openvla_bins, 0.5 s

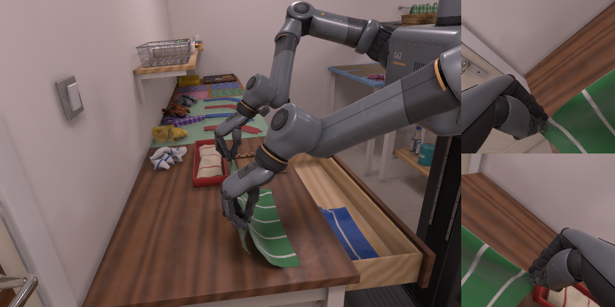R -1 7 923, 8 91 41, -99 11 -3, 0, tips 16 40 124, 24 51 125, 6 52 125, -13 48 121. L 26 134 633, 9 91 41, 99 -11 4, 0, tips 15 -39 124, 24 -51 125, 6 -51 125, -13 -48 121. Base. Camera 1325, -8 -91 -41

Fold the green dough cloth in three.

118 90 110 128 128 128 0 128 128 128 128 128 128 128 128 128 128 128 128 119 90 110 128 128 128 0 128 128 128 128 128 128 128 128 128 128 128 128 128 128 128
